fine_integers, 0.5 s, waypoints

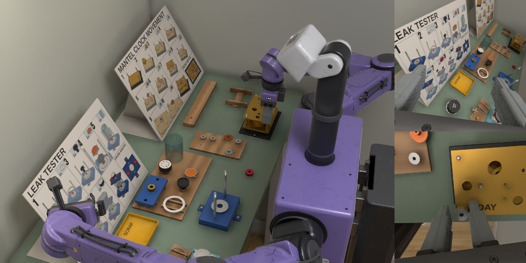R 236 -524 84, 4 5 -100, 2 -100 -5, 27. L 563 193 343, 19 -85 -50, -94 -31 16, 94. Base. Camera 51 1129 1461, 19 -73 -66, -97 -24 0
23588,-52388,8378,-30887,-292,-616,2699,56258,19320,34310,18732,-12323,9356,9400,0,0,0

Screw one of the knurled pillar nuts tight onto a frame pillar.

23574,-52387,8445,-25823,-17607,-913,2699,56270,19334,34303,18732,-12323,9355,9400,1,0,0
